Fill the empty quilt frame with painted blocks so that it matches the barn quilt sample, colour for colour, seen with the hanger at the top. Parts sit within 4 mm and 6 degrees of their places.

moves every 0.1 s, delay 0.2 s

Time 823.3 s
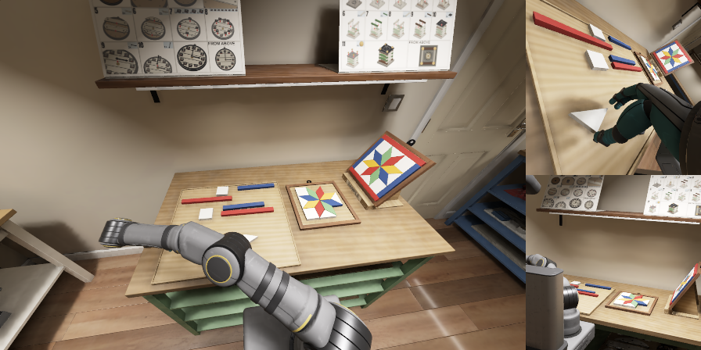C540 R425651332500600500580500560055t513506605i520573606m505573605e481597295

R501509501t500504500i500496500m500495500
Rt500504500i500496500m500495500
Rt500504500i500495500m500496500
Rt500504500
Rt500502500i500499500m500499500
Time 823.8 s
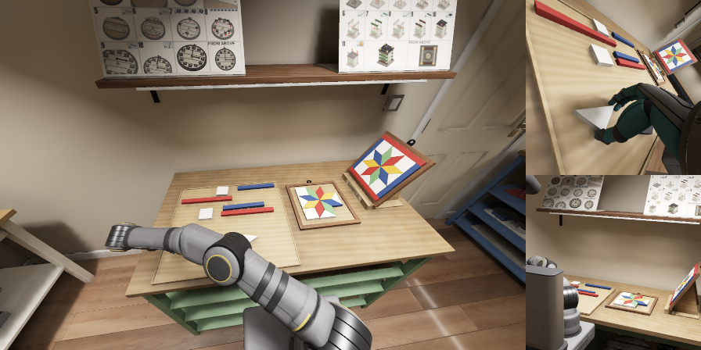C540 R425656333500600500580500560045t513510605i520569606m505567605e481598296

Rt500506499i499498499m500498499
Rt501509499i499496499m500497499
hold
Rt501509499i499493500m500495500
R501498500i499492500
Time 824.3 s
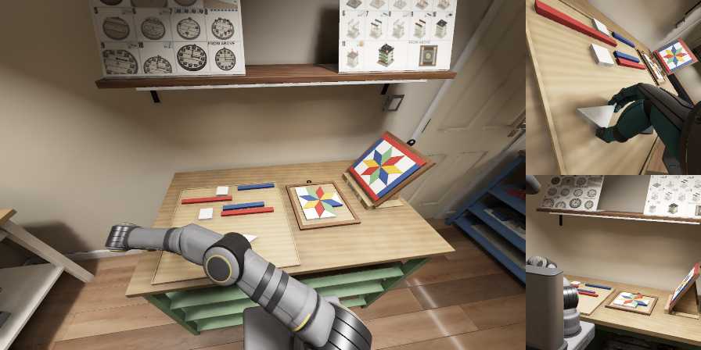C540 R425656333500600500580500560040t513513604i520568605m505564605e481598296

R501493500t500509499
R501486500t500508499i499494499m500499499
R502480501t500505500m500501500
R503477502t501504499i499496499m501502500
R507480504t501503500
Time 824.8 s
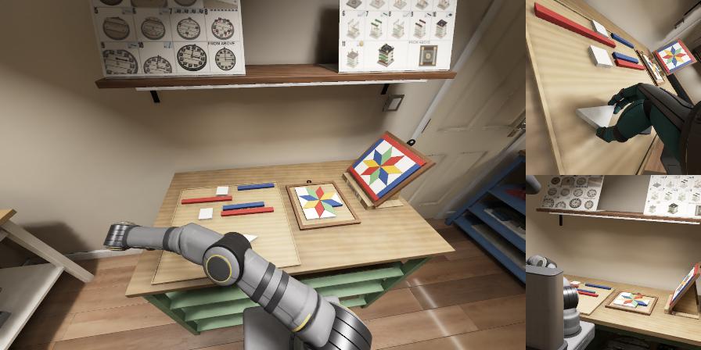C540 R425654333500600500580500560038t512513604i520567605m505561605e481597296

R512484507500499500500t501502500i499497500
R526490514t500503500i499496500
R542494523500498500500t500504500e537464523
R561497535500498500500t500505500i499494500e552457527
R576499543500497500500i499495500
